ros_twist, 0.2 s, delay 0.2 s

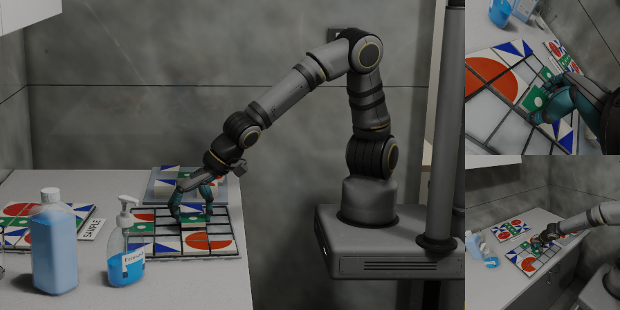R 475 176 946, 0 0 -100, 100 8 0, 46, tips 13 9 104, 18 67 105, 3 68 105. Base. Camera 416 1590 1490, -2 -96 -27, -100 2 1

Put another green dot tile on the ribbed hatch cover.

twist: {linear: {x: -0.001, y: 0.000, z: -0.035}, angular: {x: 0.00, y: 0.00, z: 0.00}}
gripper: {position: 0.032}
thumb: {thumb_x: 0.000, thumb_y: 0.000, thumb_z: 0.000}
index: {index_x: 0.000, index_y: 0.000, index_z: 0.000}
middle: {middle_x: 0.000, middle_y: 0.000, middle_z: 0.000}
cmd_vel: {linear: {x: 0.000, y: 0.000}, angular: {z: 0.00}}
